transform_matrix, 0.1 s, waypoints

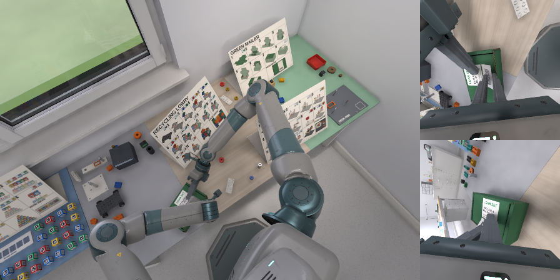R 452 -111 94, 0 77 -64, 1 -64 -77, 0. L 398 -86 101, 37 3 -93, -93 -1 -37, 14. Base. Camera 181 -47 1197, 29 -31 -91, -84 -54 -8
right matrix: 1.000 0.006 -0.001 0.452 0.004 -0.635 0.772 -0.111 0.004 -0.772 -0.635 0.094; gripper: 0.000
left matrix: 0.022 -0.928 0.373 0.398 -0.999 -0.010 0.034 -0.086 -0.028 -0.374 -0.927 0.101; gripper: 0.014
base: 0.000 0.000 0.000

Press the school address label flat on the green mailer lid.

right matrix: 1.000 0.010 -0.009 0.452 0.014 -0.648 0.761 -0.111 0.002 -0.761 -0.648 0.093
left matrix: 0.018 -0.926 0.377 0.367 -1.000 -0.008 0.030 -0.084 -0.025 -0.377 -0.926 0.111; gripper: 0.017
